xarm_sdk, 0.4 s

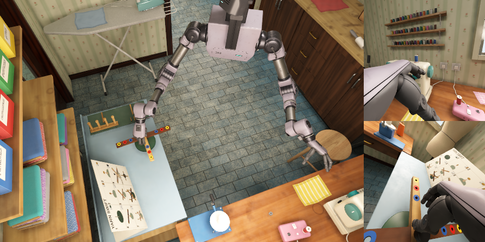R 539 -447 123, -1 1 -100, 99 11 -1, 43, tips 21 17 125, 23 75 126, 5 75 125, -11 40 66, -27 37 59. L 589 560 295, 70 5 -71, -29 -89 -35, 96, tips 15 12 123, 26 -105 124, 5 -106 125, -16 -106 122, -40 -102 103. Base. Camera 1259 -16 1573, -53 -13 -84, -21 98 -1
right.set_servo_cartesian([538.6, -447.0, 123.1, -179.7, -0.4, 96.5])
right.set_gripper_position(381)
right.move_thumb(21.3, 17.2, 124.6)
right.move_index(23.0, 75.4, 125.6)
right.move_middle(5.0, 75.2, 125.3)
right.move_ring(-11.3, 40.2, 66.0)
right.move_little(-27.0, 37.5, 59.2)
left.set_servo_cartesian([589.1, 560.2, 294.6, -154.0, -37.7, -34.6])
left.set_gripper_position(850)
left.move_thumb(15.0, 12.0, 123.1)
left.move_index(25.9, -105.4, 124.4)
left.move_middle(5.0, -106.2, 125.3)
left.move_ring(-16.1, -106.4, 121.7)
left.move_little(-39.7, -102.0, 103.2)
base.move(0.0, 0.0, 0.0)

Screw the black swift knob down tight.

right.set_servo_cartesian([539.4, -468.0, 123.4, -180.1, -0.2, 105.5])
right.set_gripper_position(324)
right.move_thumb(11.5, 23.3, 123.5)
right.move_index(23.4, 74.8, 125.8)
right.move_ring(-11.4, 40.2, 65.5)
right.move_little(-27.3, 37.5, 58.9)
left.set_servo_cartesian([589.6, 559.0, 294.2, -154.1, -37.7, -34.5])
base.move(0.2, -0.2, 0.0)
